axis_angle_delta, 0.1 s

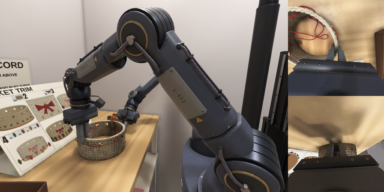R 488 -119 17, 18 68 -71, -97 26 -1, 17. L 544 90 85, 0 0 -100, 25 97 0, 11. Base. Camera 213 520 347, 22 -95 -20, -97 -23 1

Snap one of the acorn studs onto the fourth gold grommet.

right position: 0.2 0.6 -0.1; rotation: 0.13 0.07 -0.99 0.1; gripper: 0.0
left position: -0.1 -0.1 -0.1; rotation: 0.45 0.05 0.89 0.1; gripper: 0.0
base: 0.0 0.0 0.0
